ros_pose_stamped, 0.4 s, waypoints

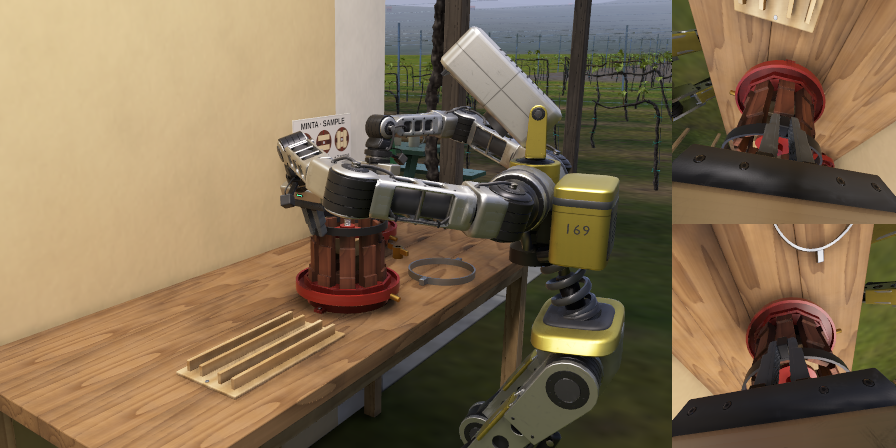R 443 -66 203, 4 14 -99, -99 16 -1, 14. L 479 154 204, -5 -38 -93, 99 -17 2, 14. Base. Camera -215 1405 598, 44 -86 -26, -89 -46 -1
right_pose: {position: {x: 0.4428, y: -0.0664, z: 0.2031}, orientation: {x: -0.645, y: 0.760, z: 0.042, w: 0.061}}
right_gripper: {position: 0.0136}
left_pose: {position: {x: 0.4789, y: 0.1539, z: 0.2038}, orientation: {x: 0.750, y: 0.633, z: -0.142, w: 0.130}}
left_gripper: {position: 0.0136}
base: {forward: 0.0000, left: 0.0000, turn_left: 0.000}

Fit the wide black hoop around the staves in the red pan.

right_pose: {position: {x: 0.4434, y: -0.0669, z: 0.1649}, orientation: {x: -0.646, y: 0.760, z: 0.042, w: 0.060}}
right_gripper: {position: 0.0003}
left_pose: {position: {x: 0.4793, y: 0.1542, z: 0.1660}, orientation: {x: 0.749, y: 0.633, z: -0.142, w: 0.131}}
left_gripper: {position: 0.0004}
base: {forward: -0.0001, left: 0.0000, turn_left: 0.000}
